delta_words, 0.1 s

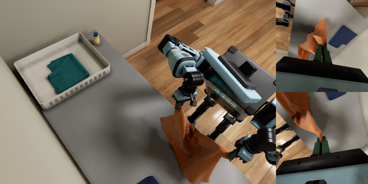R 271 980 531, -16 97 -19, -91 -22 -36, 4. L 493 960 278, -25 97 -2, -55 -16 -82, 5. Base. Camera 1367, 5 84 53, 100 -6 0

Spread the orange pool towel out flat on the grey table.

R left 8 up 37 away 3 ccw 4 tipleft 4 open 2 L left 8 up 31 near 2 tipnear 3 cw 4 tipleft 3 close 5 B500500500
